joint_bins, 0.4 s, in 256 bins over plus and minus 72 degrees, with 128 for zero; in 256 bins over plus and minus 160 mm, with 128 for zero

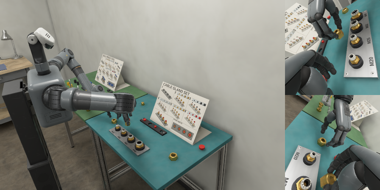R joints 74 49 -100 112 69 -25 4, 466 23 101, 1 -1 -100, 15 99 0, 23, tips 18 26 123, 25 66 125, 6 67 124, -14 43 56. L joints 68 82 -120 122 -16 -16 92, 422 180 76, 1 0 -100, -73 68 -1, 48, tips 17 -14 124, 26 -78 125, 6 -79 125, -13 -40 66. Torso joints 803. Base. Camera 68 -1247 959, 34 82 -45, 90 -42 -9

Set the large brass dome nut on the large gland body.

121 136 130 141 108 124 143 23 128 128 128 128 128 128 128 128 128 128 128 128 122 134 131 125 122 130 135 113 128 126 128 128 128 128 128 130 128 128 128 128 129 128 128 128
